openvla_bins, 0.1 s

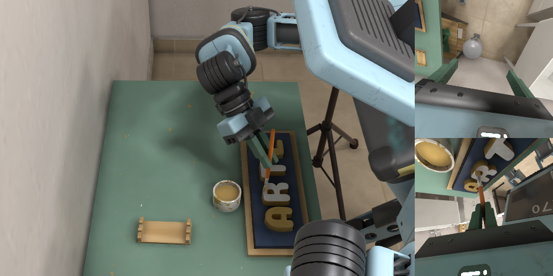R 127 46 1164, 50 85 17, 70 -51 50, 9. L 111 266 691, -2 68 73, 2 73 -68, 110. Base. Camera 1016, 2 -68 -73

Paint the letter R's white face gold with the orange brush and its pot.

131 126 130 128 128 128 0 128 128 128 128 128 128 255 128 128 128
